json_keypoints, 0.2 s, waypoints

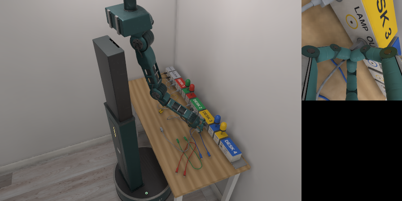R 394 -228 38, 66 -17 -73, 20 -90 39, 0, tips 0 -10 138, 4 2 135, -9 5 137. Base. Camera -446 -1002 1287, 36 65 -67, 86 -52 -4
{"arm": {"points": [315.1, -207.5, 125.8, 392.3, -218.7, 34.1, 396.4, -237.0, 42.0], "thumb": [0.0, -10.0, 137.9], "index": [4.1, 2.4, 135.2], "middle": [-9.2, 5.3, 137.3]}, "base": [0.0, 0.0, 0.000]}

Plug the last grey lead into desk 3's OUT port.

{"arm": {"points": [322.4, -210.4, 128.6, 397.8, -212.4, 33.1, 406.1, -248.9, 49.0], "thumb": [0.0, 13.5, 116.1], "index": [-19.2, -11.2, 107.6], "middle": [18.0, -10.8, 105.4]}, "base": [0.1, 0.0, 0.000]}
